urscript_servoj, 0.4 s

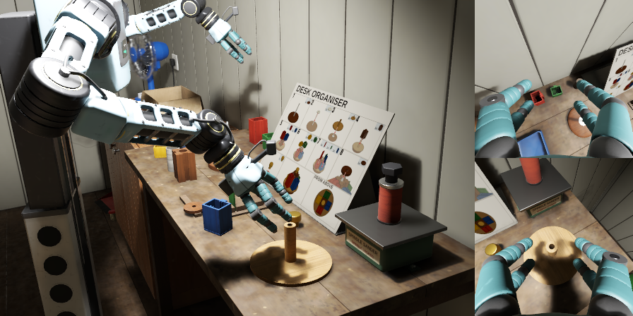R joints -41 74 3 129 13 -52 165, 411 -379 121, 62 -17 -77, -26 -97 0, 61, tips 19 -39 131, 19 39 131, -19 39 131, -19 -39 131. L joints -31 70 39 132 66 -66 112, 470 359 330, 67 -11 -73, -15 -99 0, 65, tips 19 41 131, 19 -41 131, -19 -41 131, -19 41 131. Torso joints 850. Base. Camera 219 -1254 567, 12 93 -34, 99 -15 -5
servoj([-0.7165, 1.2866, 0.0538, 2.2454, 0.2193, -0.8995, 2.8833]) # right
rq_move(116) # right
set_thumb([0.019, -0.039, 0.131]) # right
set_index([0.019, 0.039, 0.131]) # right
set_middle([-0.019, 0.039, 0.131]) # right
set_ring([-0.019, -0.039, 0.131]) # right
servoj([-0.5354, 1.2198, 0.6784, 2.3011, 1.1562, -1.1450, 1.9474]) # left
rq_move(106) # left
set_thumb([0.019, 0.041, 0.131]) # left
set_index([0.019, -0.041, 0.131]) # left
set_middle([-0.019, -0.041, 0.131]) # left
set_ring([-0.019, 0.041, 0.131]) # left
set_torso([0.850])
set_base([0.000, 0.000, 0.0000])

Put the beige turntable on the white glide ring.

servoj([-0.6340, 1.2431, -0.0411, 2.2094, 0.1878, -0.8911, 2.8631]) # right
rq_move(133) # right
set_thumb([0.019, -0.032, 0.131]) # right
set_index([0.019, 0.032, 0.131]) # right
set_middle([-0.019, 0.032, 0.131]) # right
set_ring([-0.019, -0.032, 0.131]) # right
servoj([-0.5368, 1.2188, 0.6764, 2.3015, 1.1532, -1.1428, 1.9476]) # left
rq_move(105) # left
set_torso([0.851])
